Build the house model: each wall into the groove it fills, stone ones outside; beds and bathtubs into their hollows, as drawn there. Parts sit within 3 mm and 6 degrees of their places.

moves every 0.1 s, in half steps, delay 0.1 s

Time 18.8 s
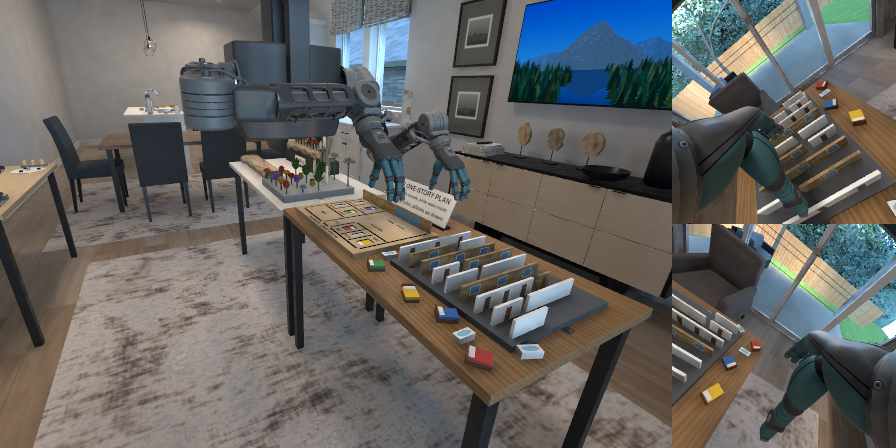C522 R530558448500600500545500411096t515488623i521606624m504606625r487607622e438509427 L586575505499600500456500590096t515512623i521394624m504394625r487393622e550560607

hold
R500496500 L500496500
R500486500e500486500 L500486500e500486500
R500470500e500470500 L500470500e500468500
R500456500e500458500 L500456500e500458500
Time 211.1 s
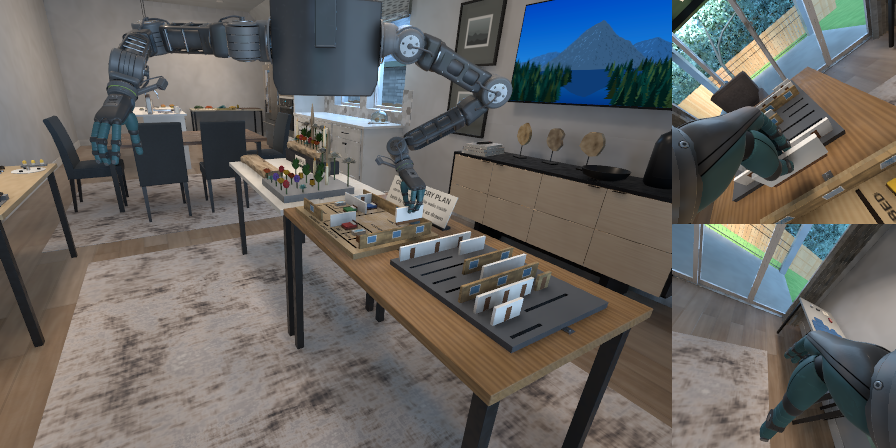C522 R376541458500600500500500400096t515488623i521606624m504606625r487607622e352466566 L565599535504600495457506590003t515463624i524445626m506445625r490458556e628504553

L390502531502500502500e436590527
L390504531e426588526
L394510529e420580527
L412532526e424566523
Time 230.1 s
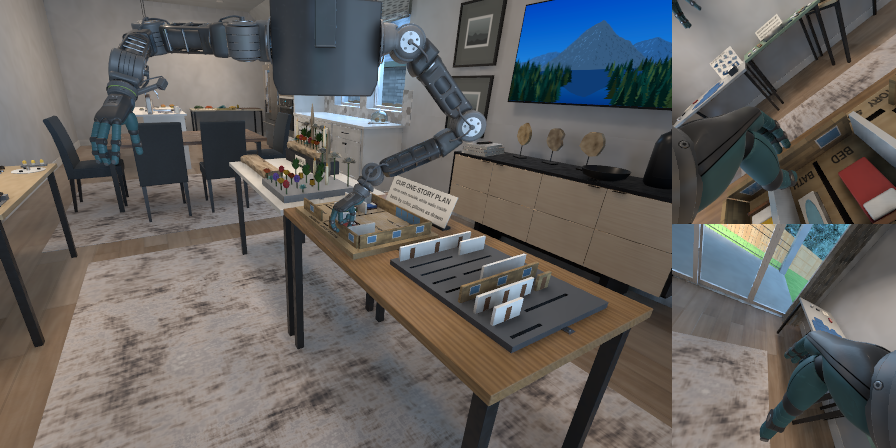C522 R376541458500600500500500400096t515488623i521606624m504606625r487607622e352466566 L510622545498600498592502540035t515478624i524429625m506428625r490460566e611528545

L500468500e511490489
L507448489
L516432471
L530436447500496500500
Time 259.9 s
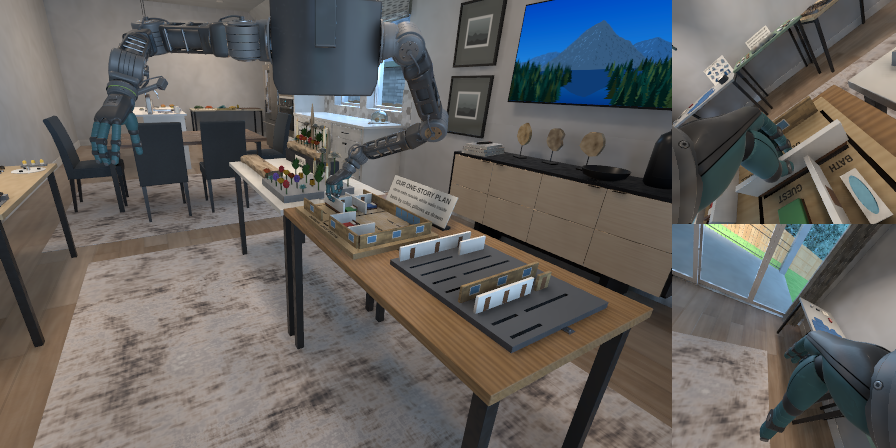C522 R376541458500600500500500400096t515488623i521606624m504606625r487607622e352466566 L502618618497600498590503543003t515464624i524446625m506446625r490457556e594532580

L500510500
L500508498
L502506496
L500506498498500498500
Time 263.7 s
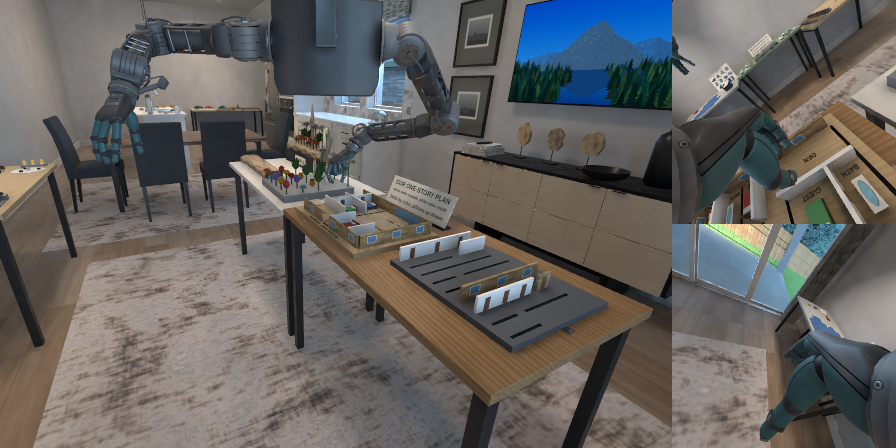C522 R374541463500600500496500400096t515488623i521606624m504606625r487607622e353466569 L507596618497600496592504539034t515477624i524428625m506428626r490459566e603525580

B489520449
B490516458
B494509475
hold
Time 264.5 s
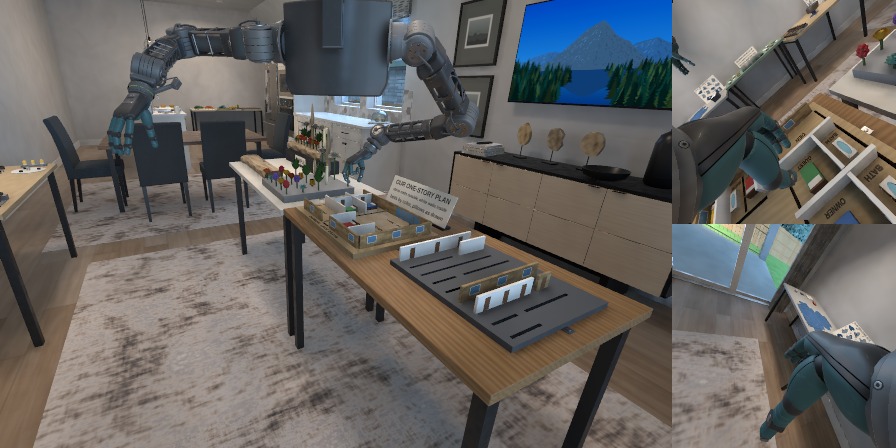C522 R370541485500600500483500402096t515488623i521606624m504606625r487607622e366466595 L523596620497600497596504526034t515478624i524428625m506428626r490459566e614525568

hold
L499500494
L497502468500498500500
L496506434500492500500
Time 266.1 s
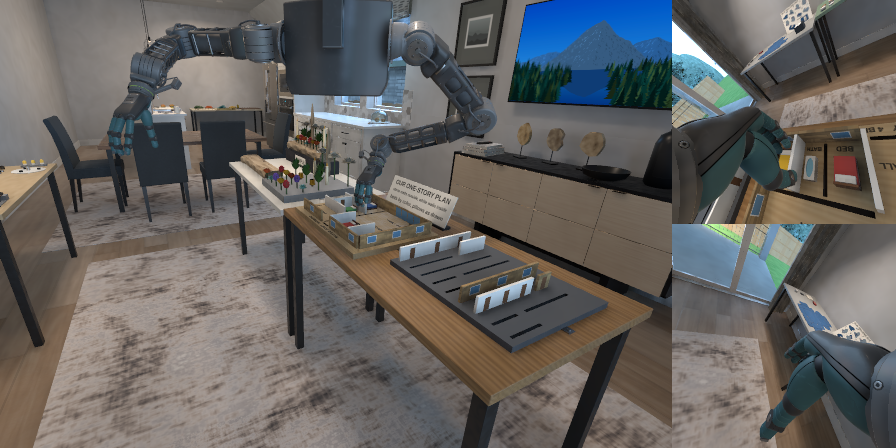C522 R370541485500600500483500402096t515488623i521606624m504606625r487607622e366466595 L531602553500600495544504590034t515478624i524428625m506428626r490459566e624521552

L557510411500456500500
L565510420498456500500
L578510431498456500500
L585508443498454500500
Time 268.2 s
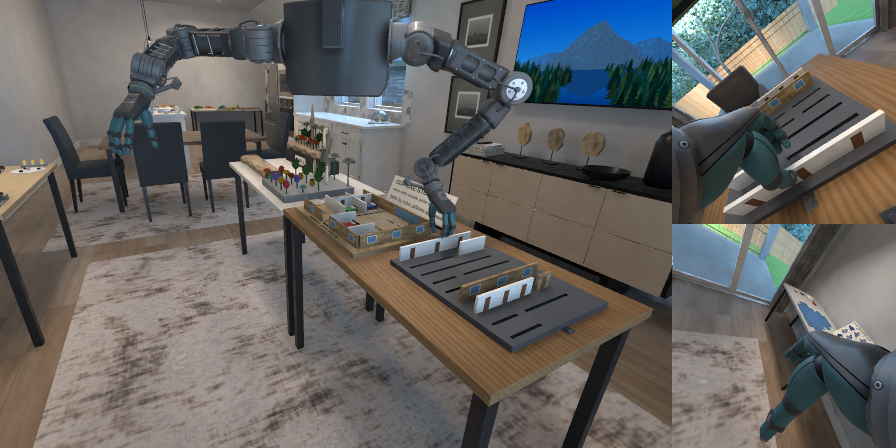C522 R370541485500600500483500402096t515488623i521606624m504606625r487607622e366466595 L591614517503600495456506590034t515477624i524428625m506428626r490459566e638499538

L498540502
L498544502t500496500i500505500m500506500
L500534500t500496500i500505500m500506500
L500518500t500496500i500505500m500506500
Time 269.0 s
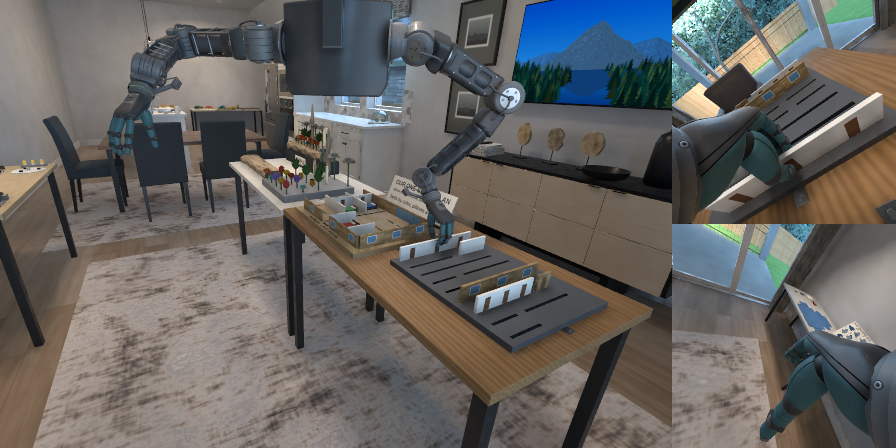C522 R370541485500600500483500402096t515488623i521606624m504606625r487607622e366466595 L590623518503600495456506590013t515469624i524441626m506442626r490459566e635506541

Lt500496500i500506499m500506499
Lt500496500i500505500m500505500
Lt500501500m500500499
Lt500495499i499500500m500502499
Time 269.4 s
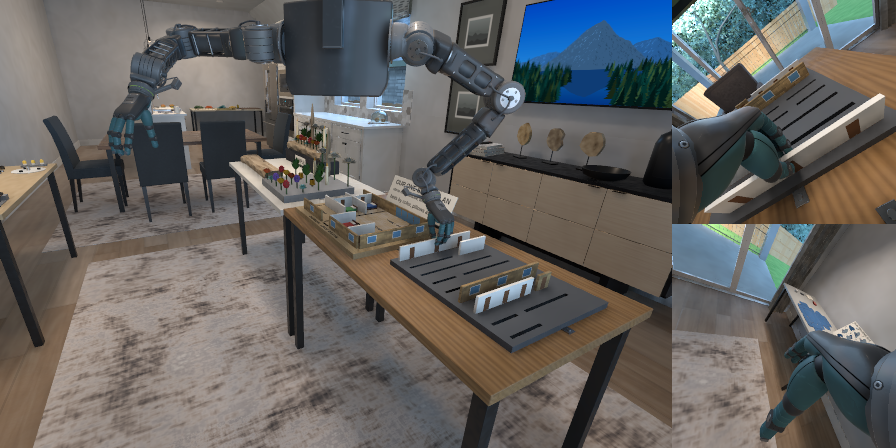C522 R370541485500600500483500402096t515488623i521606624m504606625r487607622e366466595 L590623518503600495456506590005t515467625i524446626m506447626r490459566e635506541

Lt501488496i499503498m499505497r500500498
Lt502482494i498505497m499508496r500500497
Lt502482494i498507497m499509496
Li498508496m500510495r500500497
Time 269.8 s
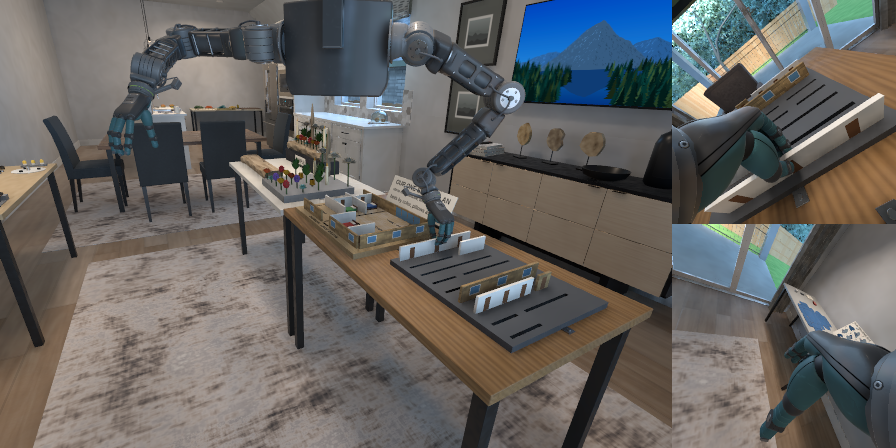C522 R370541485500600500483500402096t515488623i521606624m504606625r487607622e366466595 L590623518503600495457506590004t515465624i523446625m506446625r490459563e635506541

Li499508497r500500497
L500496500
L500482500r500500497
L500462500
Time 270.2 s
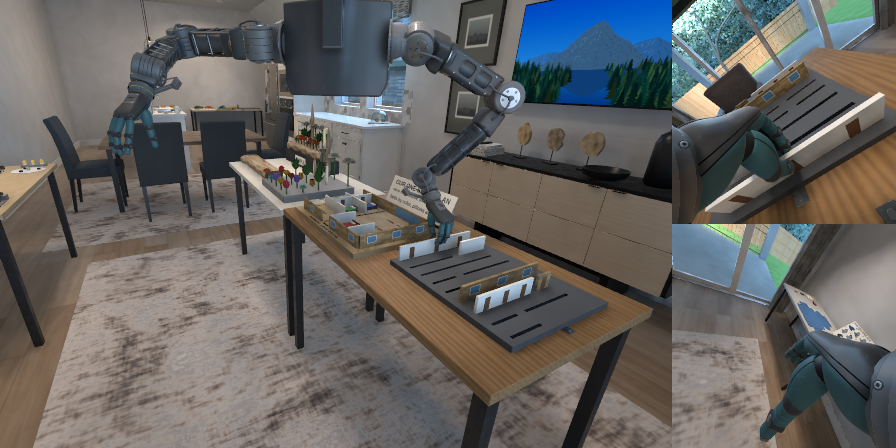C522 R370541485500600500483500402096t515488623i521606624m504606625r487607622e366466595 L590622518503600495456506590003t516465624i524447625m508447625r490459560e635506541

L496436502
L488414503t501483494r500499498
L465412509
L439424515
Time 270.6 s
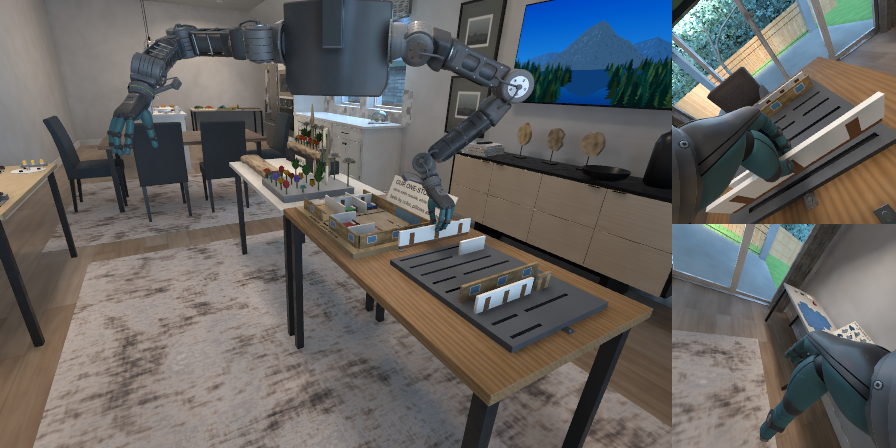C522 R370541485500600500483500402096t515488623i521606624m504606625r487607622e366466595 L587605519504600495456506590003t516465624i524447625m508447625r490458557e639496537

L414454523r500499499
L402482528e471572537
L396498531
L394500529
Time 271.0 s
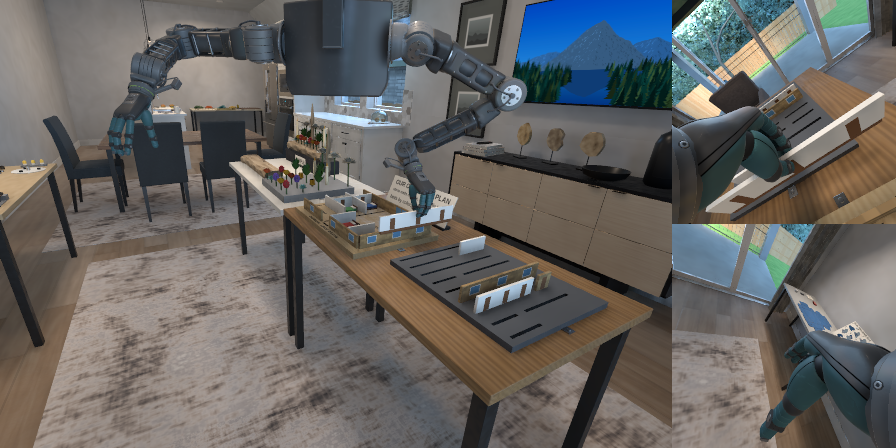C522 R370541485500600500483500402096t515488623i521606624m504606625r487607622e366466595 L567599524503600495457506590003t516465624i524447625m508447625r490457556e634508544

L396500531
L397500537
L404502546e428572546
L409502560e428560546
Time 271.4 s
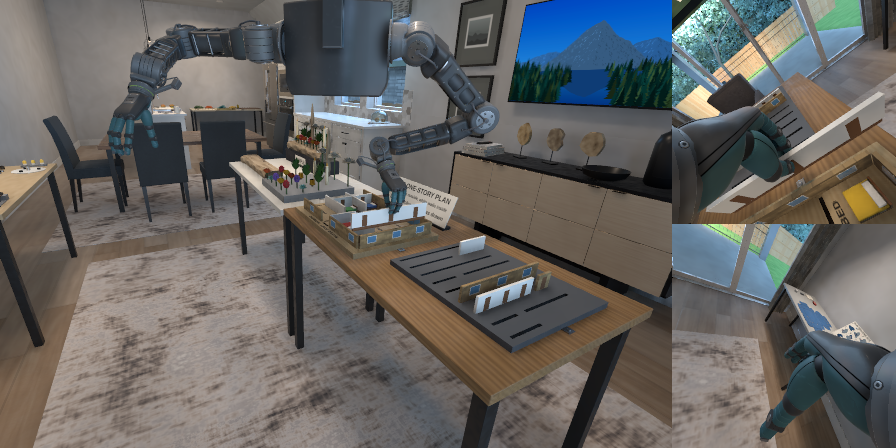C522 R370541485500600500483500402096t515488623i521606624m504606625r487607622e366466595 L547599530503600495457506590003t516465624i524447625m508447625r490457556e624522552

L420500571e432548550
L431500584e437528568
L448500593e448502593
L460500602e456484594
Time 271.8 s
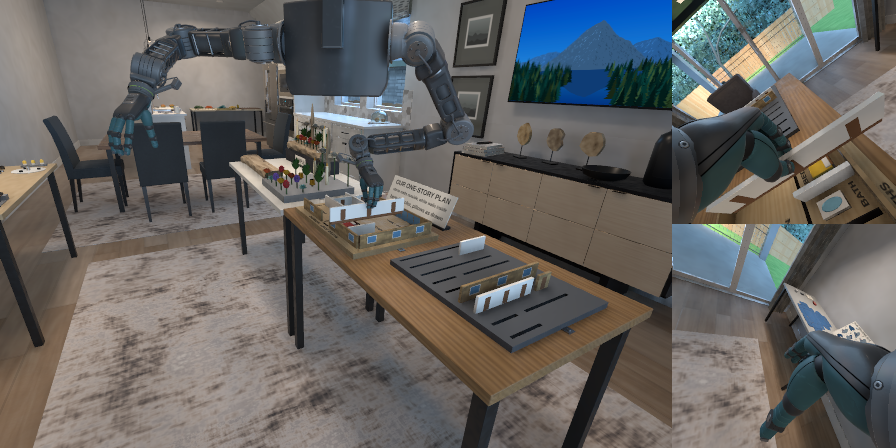C522 R370541485500600500483500402096t515488623i521606624m504606625r487607622e366466595 L530599549503600495457506590003t516465624i524447625m508447625r490457556e606531569

L477502608
L487502609
L495500611
L499498610
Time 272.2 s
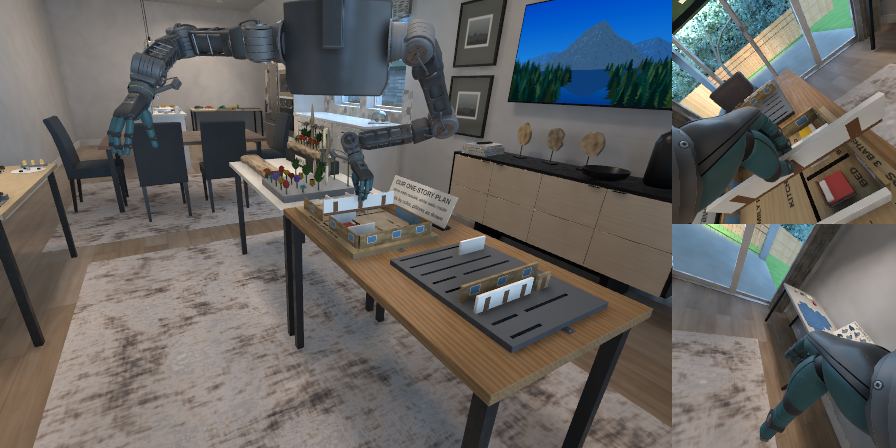C522 R370541485500600500483500402096t515488623i521606624m504606625r487607622e366466595 L526599569503600494457506590003t516465624i524447625m508447625r490457556e601529580

L501500610
L501502610e473488536
L501504602
L501506588
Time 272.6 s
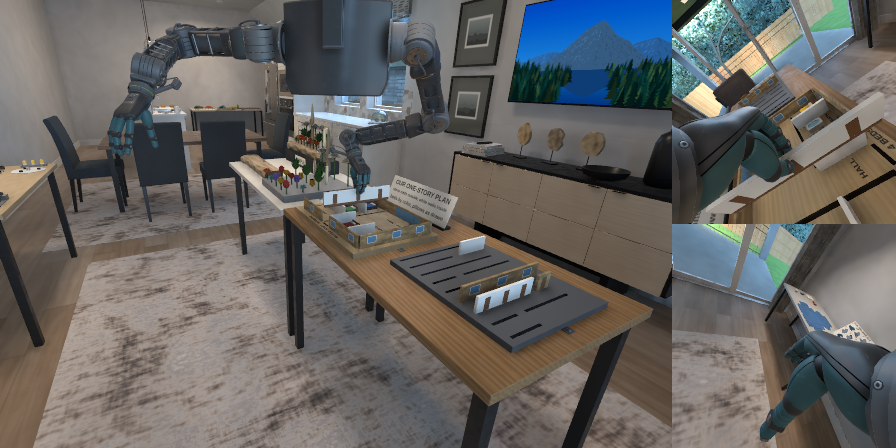C522 R370541485500600500483500402096t515488623i521606624m504606625r487607622e366466595 L526600595502600494457506590003t516465624i524447625m508447625r490457556e594525590

L501512556
L500516522
L500512500
hold
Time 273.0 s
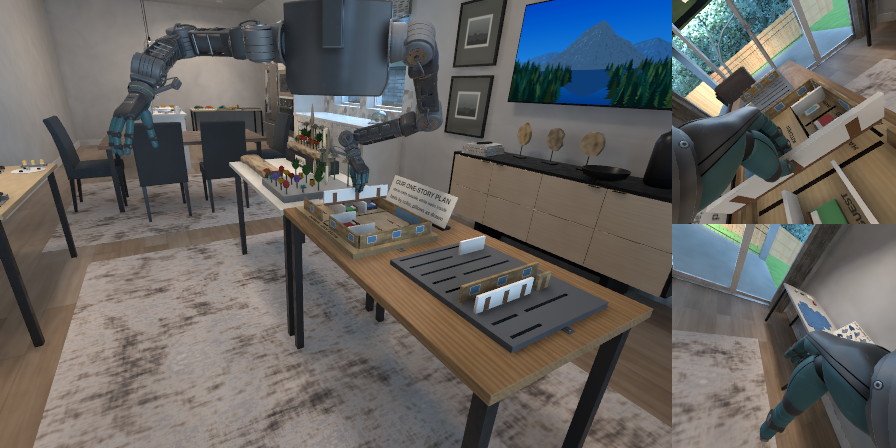C522 R370541485500600500483500402096t515488623i521606624m504606625r487607622e366466595 L526602602502600494457506590003t516465624i524447625m508447625r490457556e591524593

hold
hold
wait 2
L501504492506500501500
L501506484510500501500
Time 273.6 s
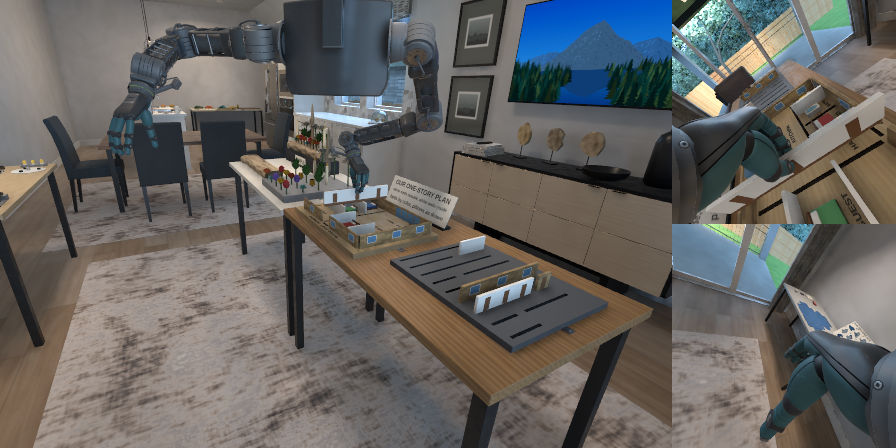C522 R370541485500600500483500402096t515488623i521606624m504606625r487607622e366466595 L526602602502600495457506590003t516465624i524447625m508447625r490457556e591524593

L501510486
L500514496
L500528502
L500542500
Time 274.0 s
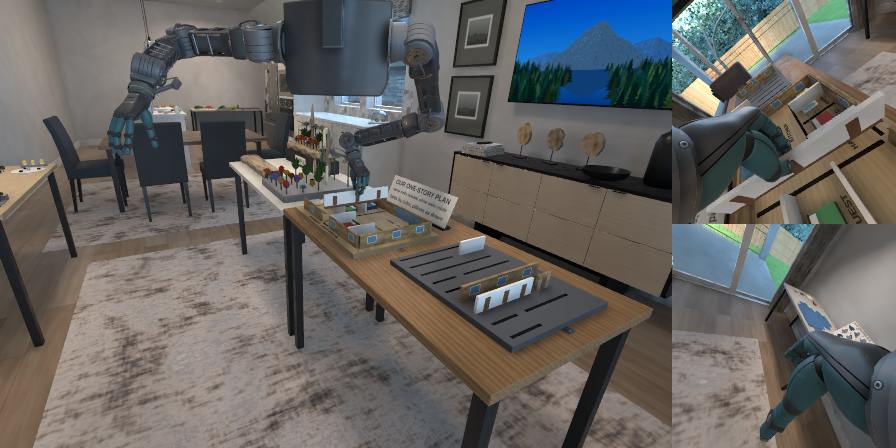C522 R370541485500600500483500402096t515488623i521606624m504606625r487607622e366466595 L526605600502600499457501590003t516465624i524447625m508447625r490457556e592525591

L498550498
L500548500
L500534502
L500518502
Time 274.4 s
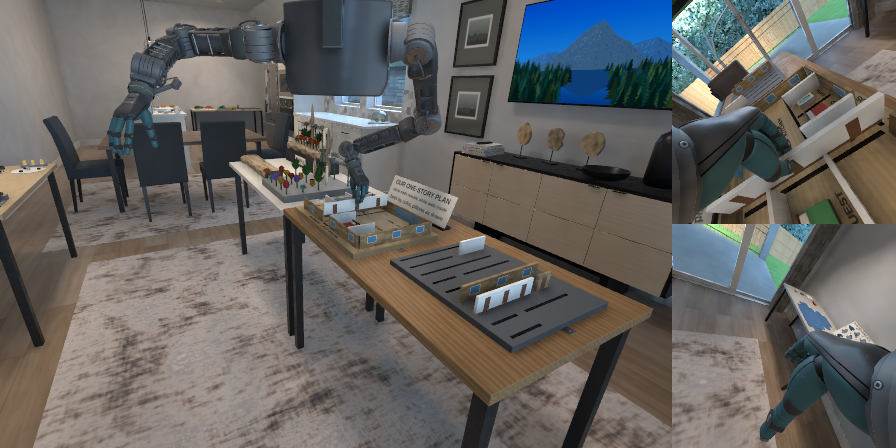C522 R370541485500600500483500402096t515488623i521606624m504606625r487607622e366466595 L526615600502600499457502590003t516465624i524447625m508447625r490457556e588528591

L500508500
hold
hold
hold
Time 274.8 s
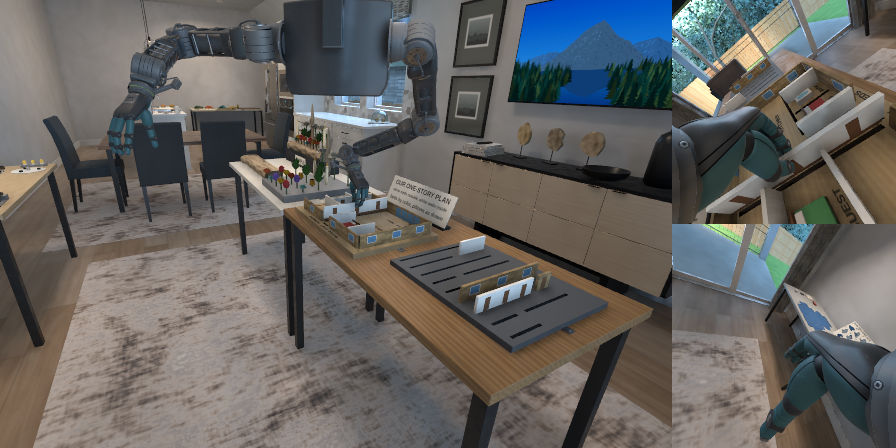C522 R370541485500600500483500402096t515488623i521606624m504606625r487607622e366466595 L526617600502600499457502590003t516465624i524447625m508447625r490457556e588528591

hold
Li498506498m497510495r500499499
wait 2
L501502506502502500500t502484494i499508496m500508496
L499506512502502498500
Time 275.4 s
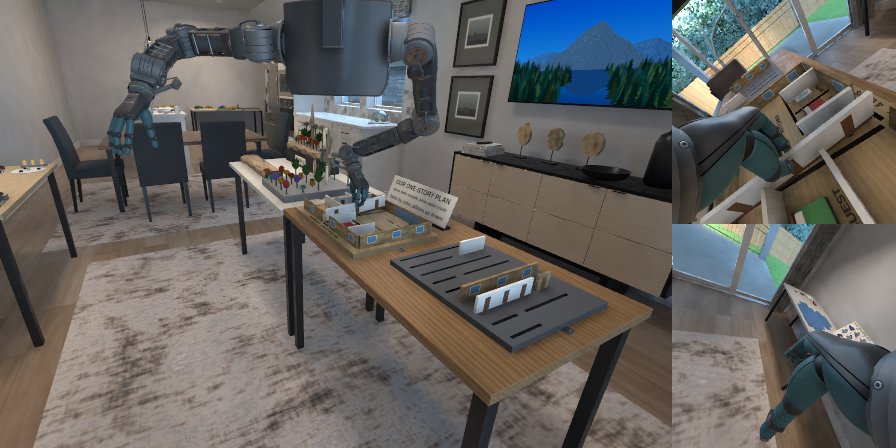C522 R370541485500600500483500402096t515488623i521606624m504606625r487607622e366466595 L526617600502600499457502590003t515465624i523446626m505448625r490457555e588528591

L499508510
L498510504
L500510500
L498510498t501484495i498507498
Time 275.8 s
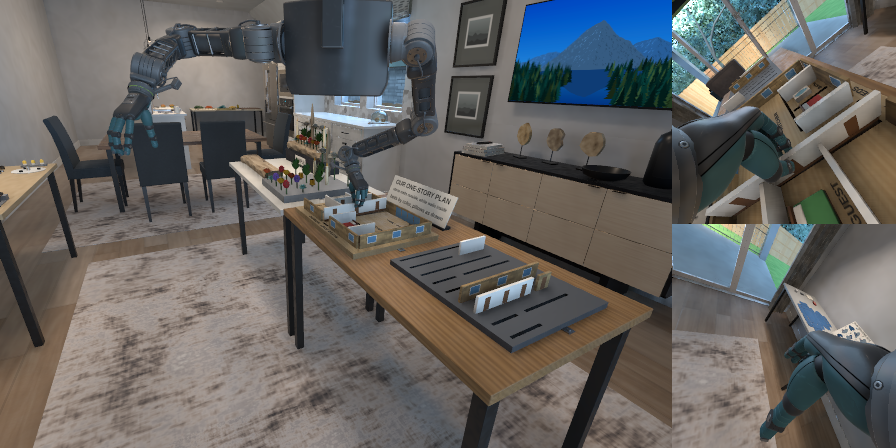C522 R370541485500600500483500402096t515488623i521606624m504606625r487607622e366466595 L526619601503600500458501591003t516465624i524446625m506447625r490457555e586528591

L496510498
L498514498
L500516500500500502500
L500516500500500504500
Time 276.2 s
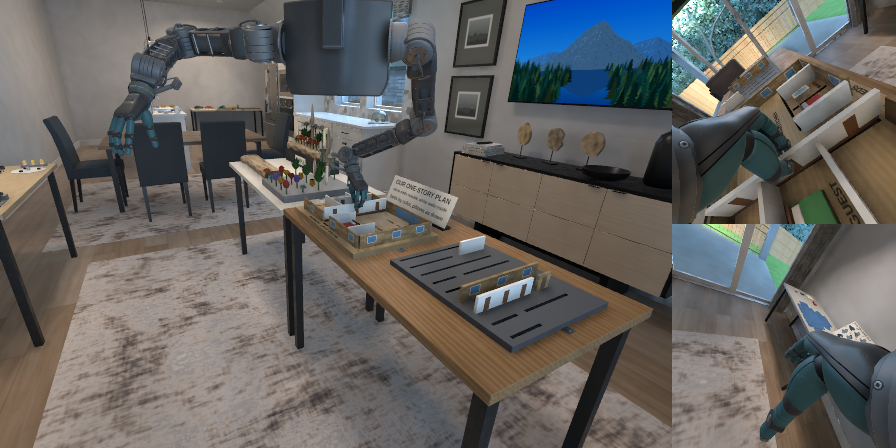C522 R370541485500600500483500402096t515488623i521606624m504606625r487607622e366466595 L526620601503600500458501591003t515465624i524446625m506447625r490457555e585529591

L502512500
hold
hold
hold
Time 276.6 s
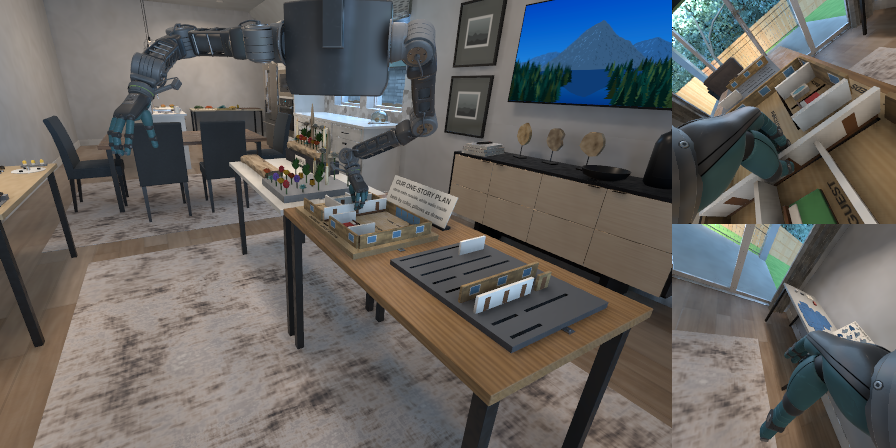C522 R370541485500600500483500402096t515488623i521606624m504606625r487607622e366466595 L526621601501600500458501591003t515465624i524446625m506447625r490457555e586529591

hold
L500500500
L500494500
L500492502
L500492502
L500494500498500500500
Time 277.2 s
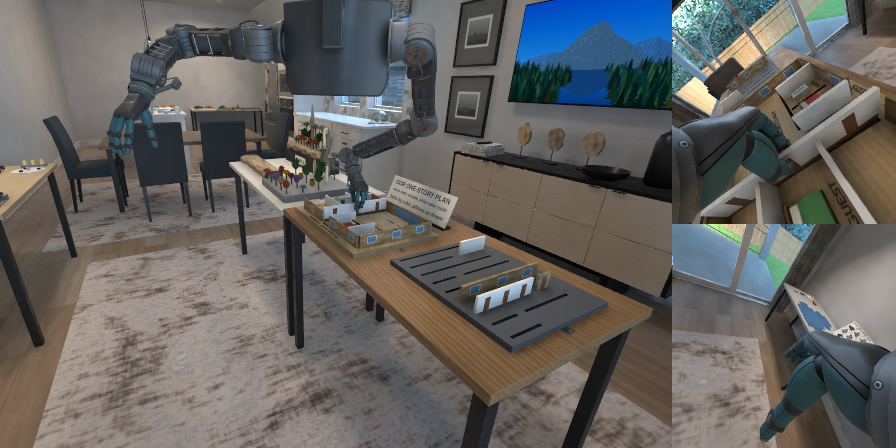C522 R370541485500600500483500402096t515488623i521606624m504606625r487607622e366466595 L526620601501600500458501591003t515465624i524446625m506447625r490457555e586529591

hold
hold
hold
hold
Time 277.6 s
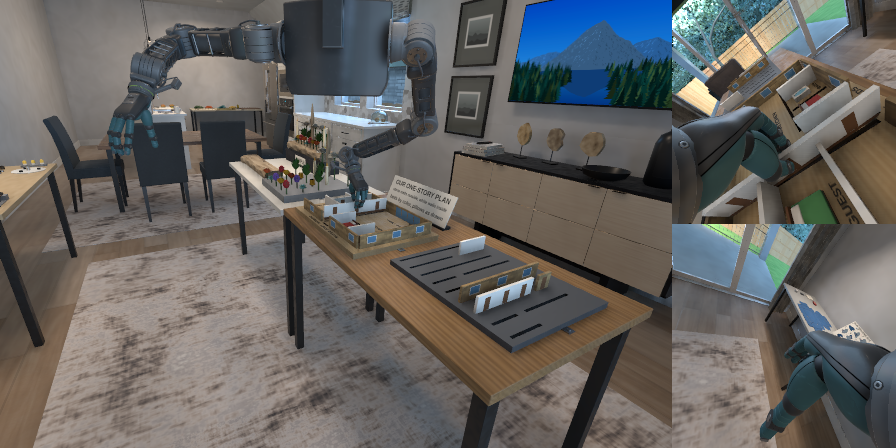C522 R370541485500600500483500402096t515488623i521606624m504606625r487607622e366466595 L526619601501600499458501591003t515465624i524446625m506447626r490456555e586528591

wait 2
L499498494502502498500
L499498488504504496500
Lt500484495i498508497e505506490
L500498496
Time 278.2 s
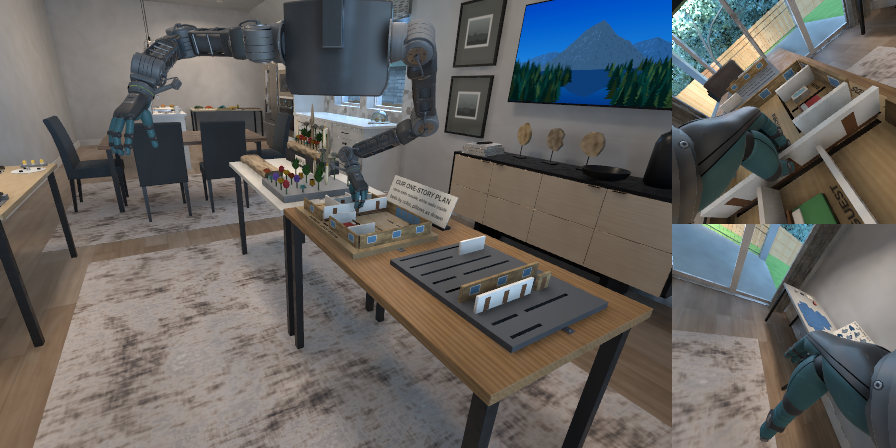C522 R370541485500600500483500402096t515488623i521606624m504606625r487607622e366466595 L526619600503600501460501592003t515465624i524446625m506447625r490457555e587529590

L500498500500502500500
hold
hold
hold
hold
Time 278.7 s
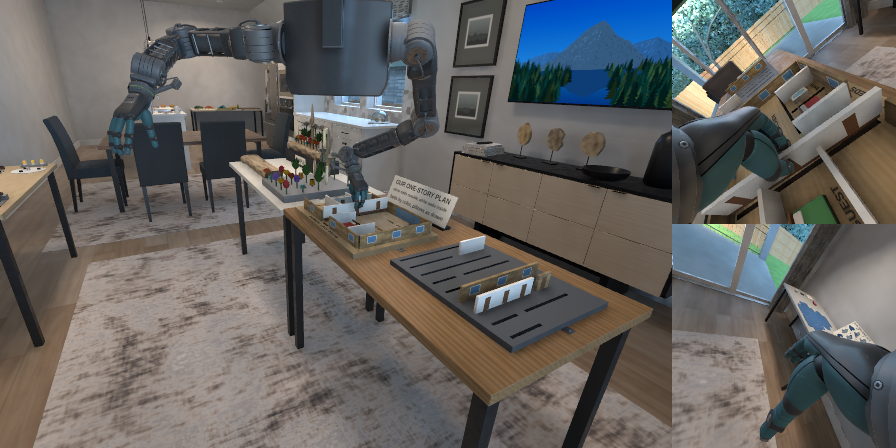C522 R370541485500600500483500402096t515488623i521606624m504606625r487607622e366466595 L526619600503600500461501592003t515465625i524447625m506447626r490457555e587529589

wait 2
L501504508502498498500
L501506512502496498500
L499504510
hold
L502506502
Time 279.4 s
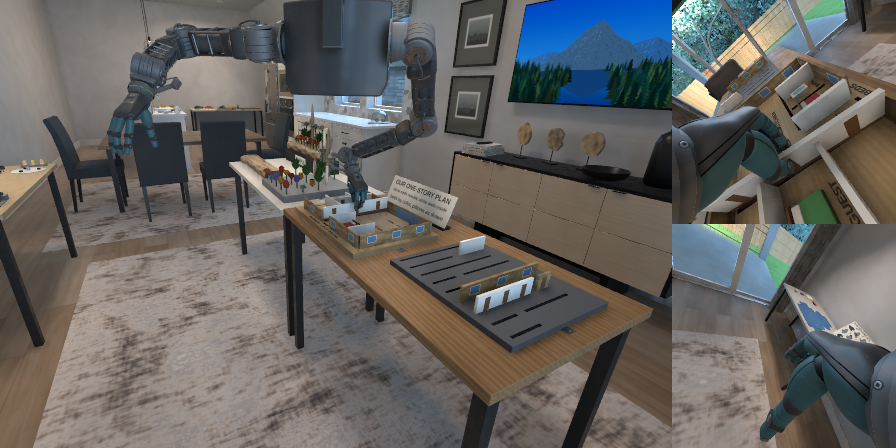C522 R370541485500600500483500402096t515488623i521606624m504606625r487607622e366466595 L525620601504600501459501591003t515465625i524447625m506447626r490456555e585529590

L502510502
L500510500
L498508498
hold
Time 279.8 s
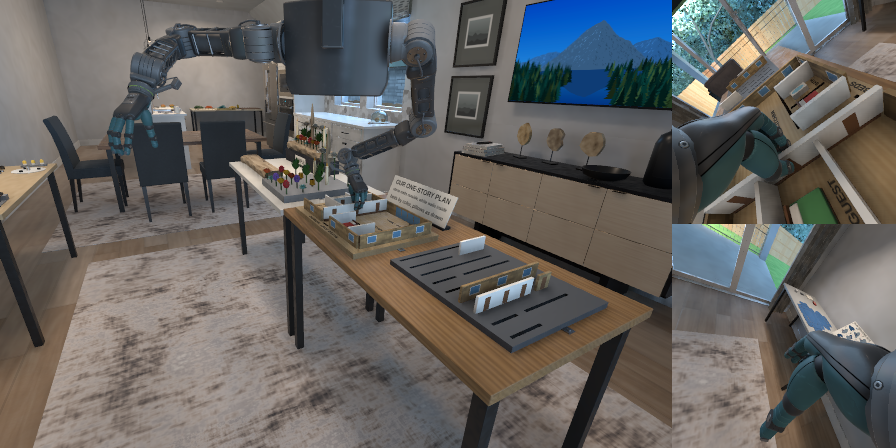C522 R370541485500600500483500402096t515488623i521606624m504606625r487607622e366466595 L525621601504600501459500591003t515465625i524447625m506447626r490456555e584530590

hold
hold
L498504500t501484494i497508496
L498506500
L500508500498500502500
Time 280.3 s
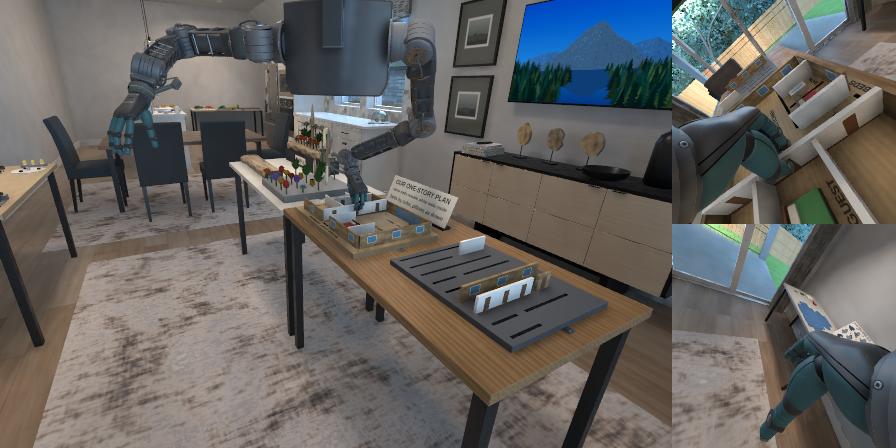C522 R370541485500600500483500402096t515488623i521606624m504606625r487607622e366466595 L525622601504600501459500591003t515465625i524447625m506447626r490456555e584530590

L502508502
L502506502
hold
hold
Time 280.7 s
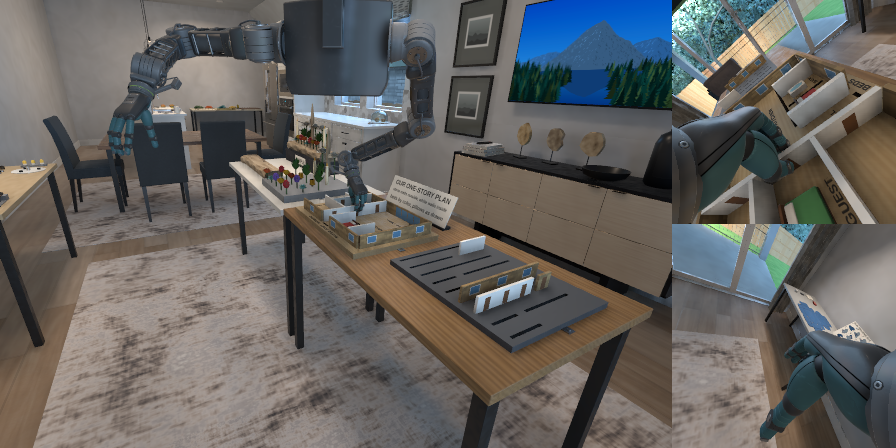C522 R370541485500600500483500402096t515488623i521606624m504606625r487607622e366466595 L525624601503600500459501591003t515465624i523447625m506447625r490456555e583530590

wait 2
Lt500492497i499504498m500504498
Lt500499500i500501500m500501500
Lt500502500i500498500m500498500
Lt500504500i500496500m500496500
Lt500510500i501488501m500487500r500501503
Lt500514499i500484500m500482499r500501505
Lt500509500i500487500m500486500r500501505
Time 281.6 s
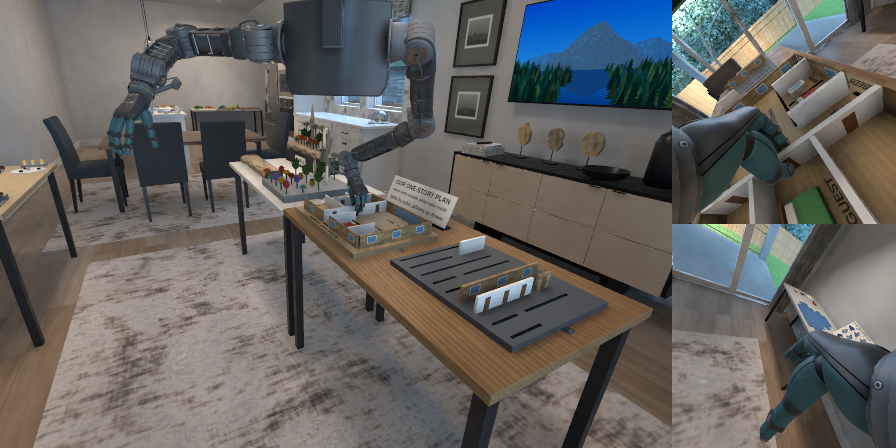C522 R370541485500600500483500402096t515488623i521606624m504606625r487607622e366466595 L525624601503600501459501591019t515472624i524438625m506438626r490457557e583530590

Lt500503500m500494500r500501505
Lr500501505
Lr500501504
Lr500501503
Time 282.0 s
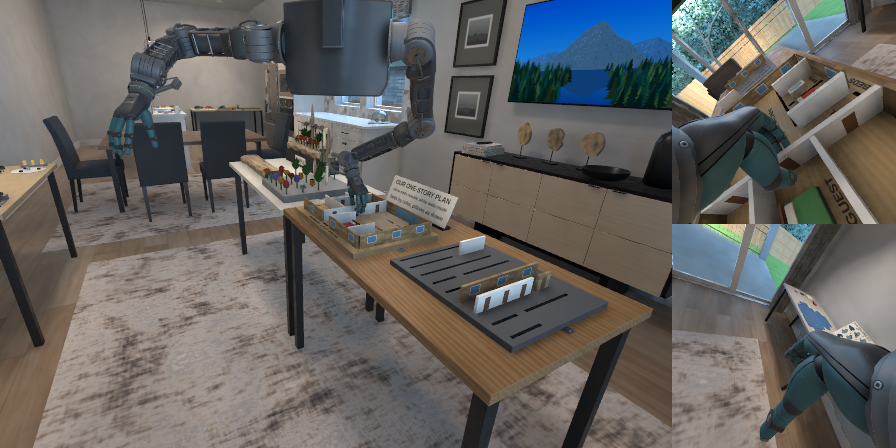C522 R370541485500600500483500402096t515488623i521606624m504606625r487607622e366466595 L525624601503600501459501591035t515478624i523429625m506429625r490458563e583530590

Lr500501502
L500488500
L500470500
L503448492
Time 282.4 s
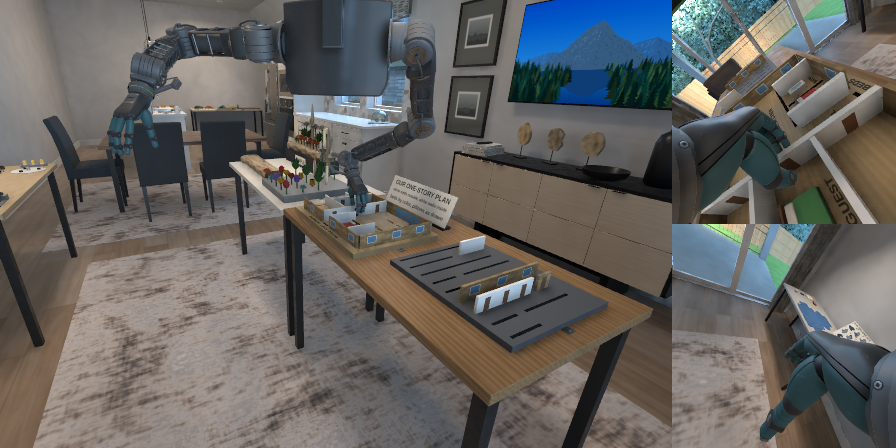C522 R370541485500600500483500402096t515488623i521606624m504606625r487607622e366466595 L525623601503600501459501591034t515478624i523429625m506429625r490460566e584530590

L506428477
L512430451
L515456420
L519480398498500500500e550506456
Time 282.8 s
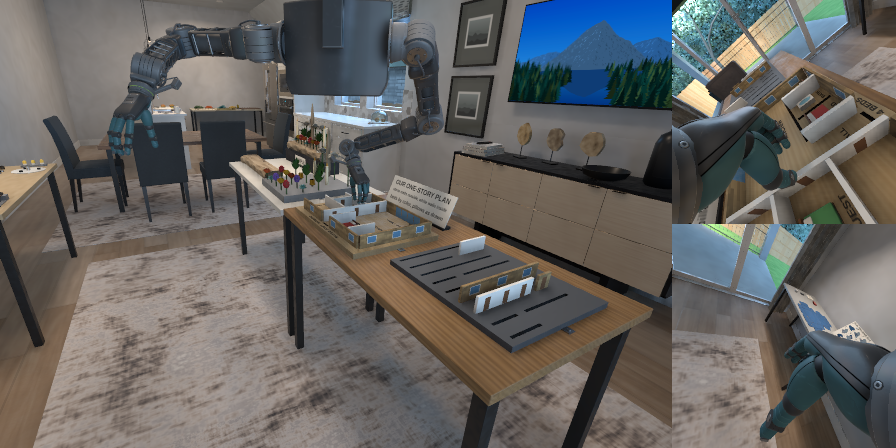C522 R370541485500600500483500402096t515488623i521606624m504606625r487607622e366466595 L527609595503600501459500591034t515478624i523429625m506429625r490460566e596526588

L521494392e546510450
L521498394498500500500e540508452
L521500394498498500500e536506455
L523500392496498500500
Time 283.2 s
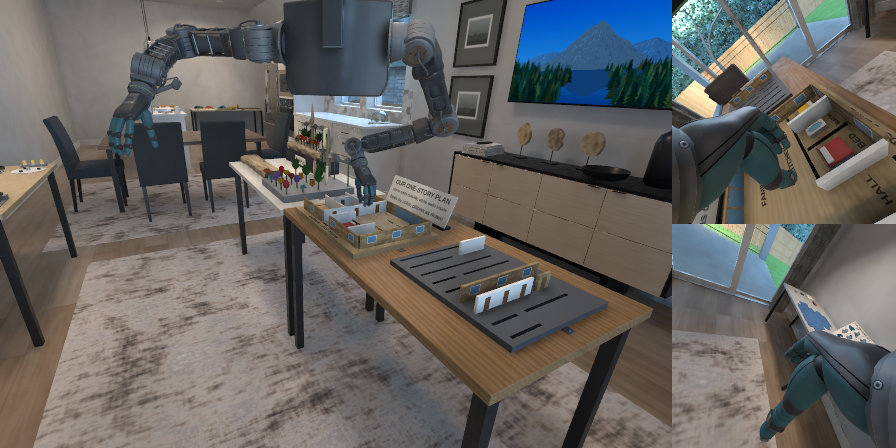C522 R370541485500600500483500402096t515488623i521606624m504606625r487607622e366466595 L531607575503600501459501591034t515478624i523429625m506429625r490460566e603528580

L525500394
L529500397
L538500398498500500500
L548498404e545486444
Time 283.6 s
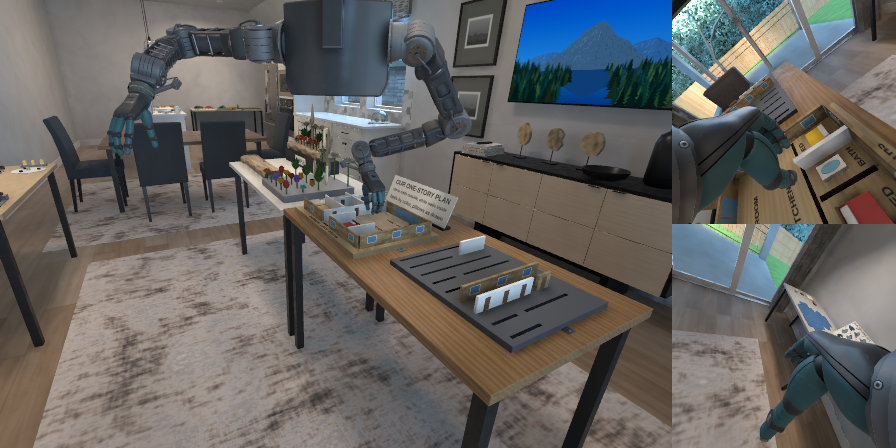C522 R370541485500600500483500402096t515488623i521606624m504606625r487607622e366466595 L538607550503600499458502591034t515478624i523429625m506429625r490460566e612527568

L559498411498500500500
L569500420498500500500
L578500429498500500500
L587500440
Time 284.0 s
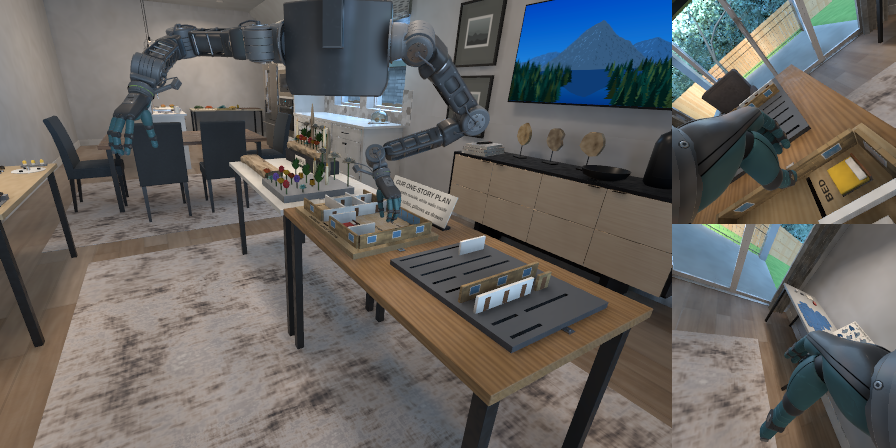C522 R370541485500600500483500402096t515488623i521606624m504606625r487607622e366466595 L549607533503600499458503591034t515478624i523429625m506429625r490460566e621523559

L594500452498500500500
L601500465e552428445
L604498477498500500500e546424446
L605498483e540422448
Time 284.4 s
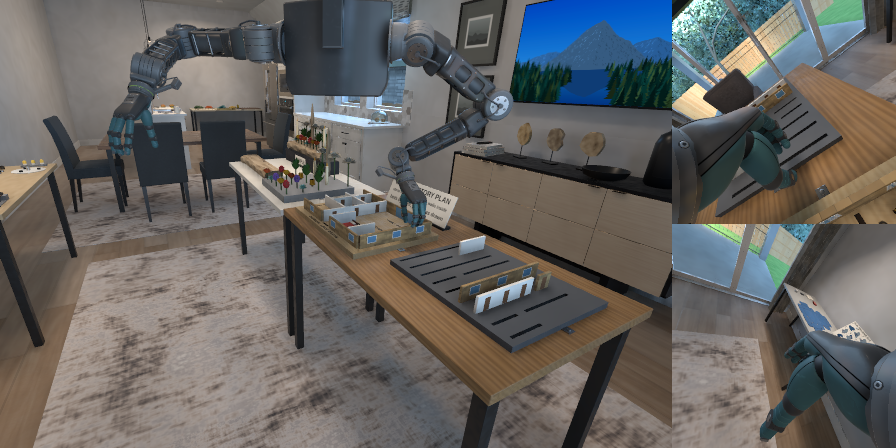C522 R370541485500600500483500402096t515488623i521606624m504606625r487607622e366466595 L569608523503600498457503590034t515478624i523429625m506429625r490460566e633509549

L606500491
L606502493498498498500
L608502495
L606502495498500500500
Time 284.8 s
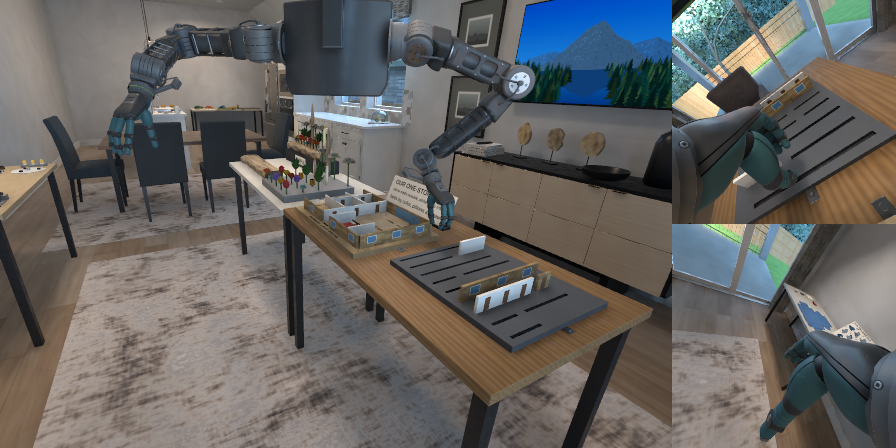C522 R370541485500600500483500402096t515488623i521606624m504606625r487607622e366466595 L592607520503600497457505590034t515478624i523429625m506429625r490460566e640493538

L608502493
L600510494
L584524495
L556532497
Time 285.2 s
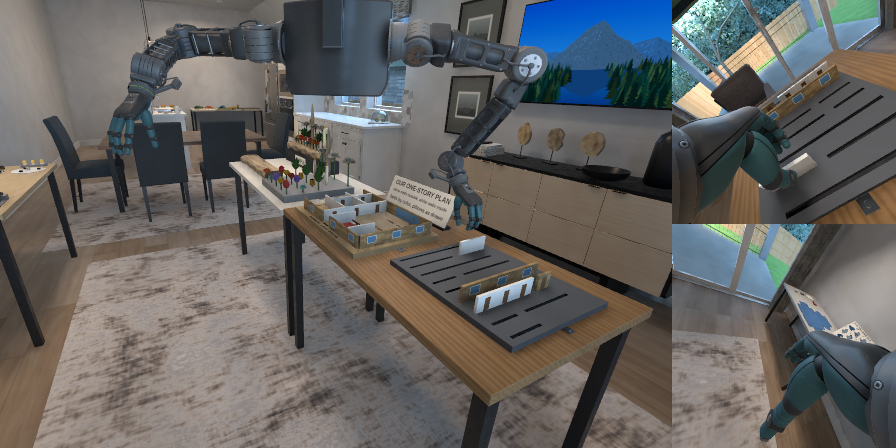C522 R370541485500600500483500402096t515488623i521606624m504606625r487607622e366466595 L615608519503600496457505590034t515478624i523429625m506429625r490460566e642482531

L526528500
L506518499
L498508500
hold
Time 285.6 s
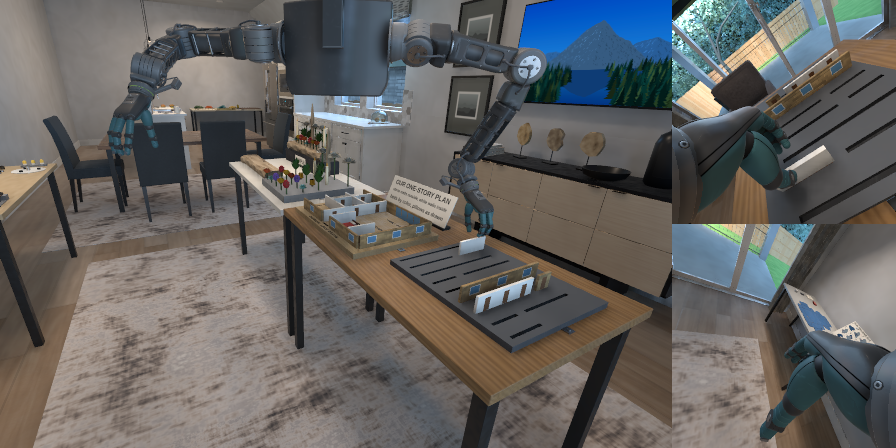C522 R370541485500600500483500402096t515488623i521606624m504606625r487607622e366466595 L622614519503600496457505590034t515478624i523429625m506429625r490460566e642484533

hold
hold
hold
L500520500500498498500t500495500i500504500m500505500
L500538500
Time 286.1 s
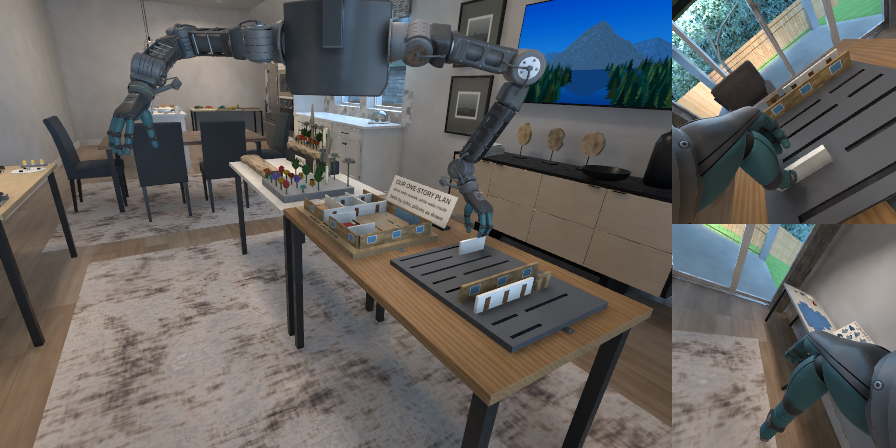C522 R370541485500600500483500402096t515488623i521606624m504606625r487607622e366466595 L622614519504600496456505590034t515477624i523429625m506429625r490460566e642484533

L498542502t500495500m500505500
L500532500498500500500t500496500i500504500m500505500
L502518500t500496500m500505500
Lt500496500i500504500m500505500
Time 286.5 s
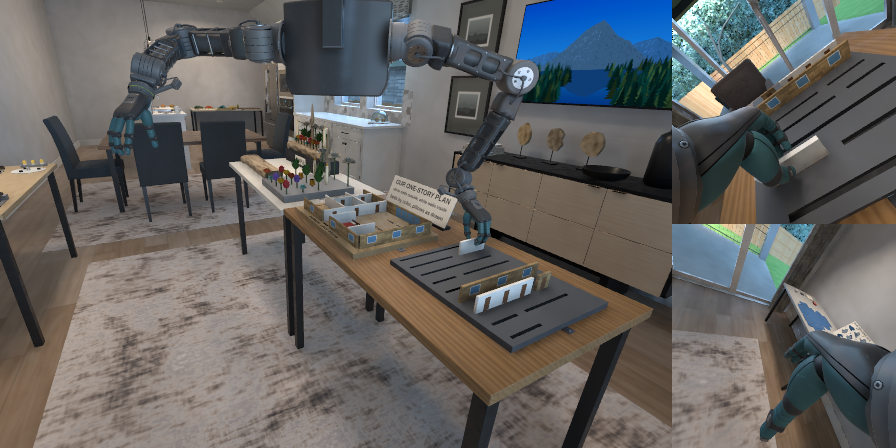C522 R370541485500600500483500402096t515488623i521606624m504606625r487607622e366466595 L622622519504600495456506589022t515471624i523434625m506436626r490460566e641491537

Lt500496500i500504500m500506500
L500500500t500496500i500504500m500505500
Lt500496500i500504500m500506500
Lt500496500i500504500m500506499
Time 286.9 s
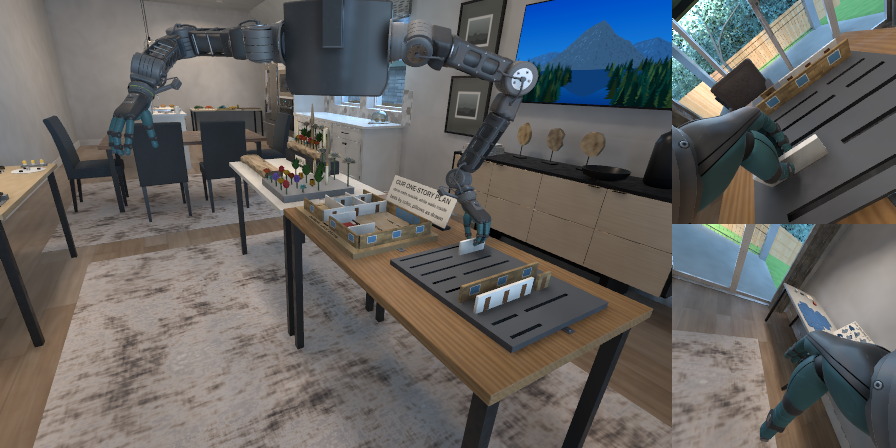C522 R370541485500600500483500402096t515488623i521606624m504606625r487607622e366466595 L622622519504600495456506589011t515467624i523438625m506442626r490460566e640492538

Lt500496500i500504500m500506499
Lt500501500i500504500m500501499
Li500504500
Lt500500499i500504500
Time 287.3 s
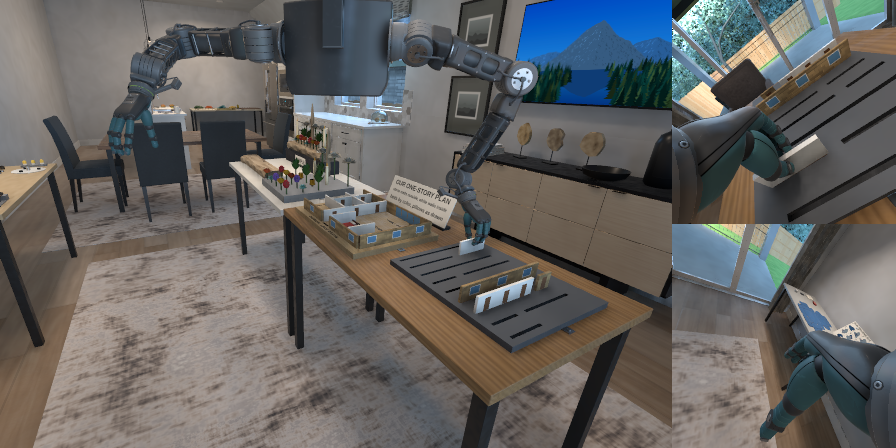C522 R370541485500600500483500402096t515488623i521606624m504606625r487607622e366466595 L622622519504600495456506589007t515466625i523443625m506445626r490460566e640492538

Li500504500
Lt500499500i500505500
Lt500495499i500501499m500501499
Lt501489497i499503498m500504498r500500498
